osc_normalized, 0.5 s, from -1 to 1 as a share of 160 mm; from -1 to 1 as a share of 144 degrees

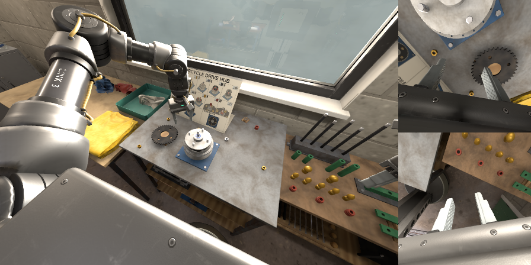R 431 -360 251, 0 0 -100, 54 -84 0, 39. L 545 289 144, -1 0 -100, -64 77 0, 67. Base. Head 22 49. Camera 123 30 606, 61 25 -75, 38 -92 0

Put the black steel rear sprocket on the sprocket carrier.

[0.000, 0.000, 0.000, 0.000, 0.000, 0.000, 0.30, -0.038, 0.403, -0.411, -0.001, 0.001, -0.012, -0.22, 0.000, 0.000, 0.000, 0.000, 0.000]
